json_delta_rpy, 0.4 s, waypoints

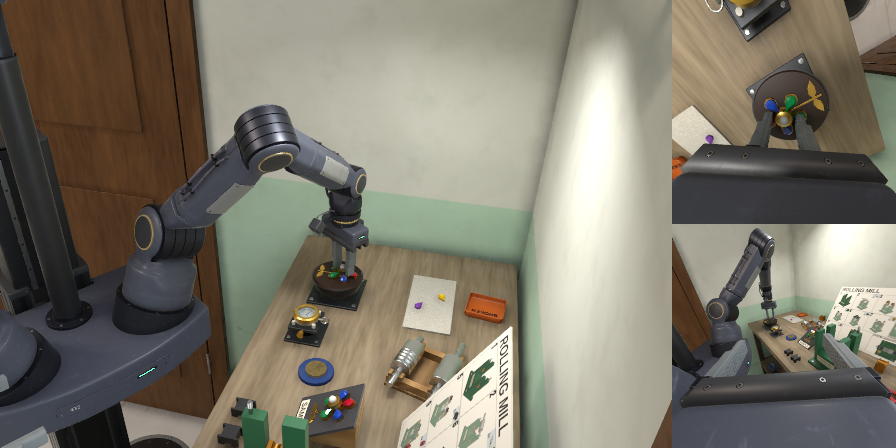R 381 -184 277, -7 100 -7, 100 7 -1, 110. L 212 540 77, 0 0 -100, -100 3 0, 33. Camera 1036 -245 876, -63 58 -52, 67 74 2

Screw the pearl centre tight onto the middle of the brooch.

{"right": {"position": {"x": -0.1, "y": 0.1, "z": 0.0}}, "left": {"position": {"x": -0.3, "y": -0.1, "z": 0.6}, "grip": 0.13}}
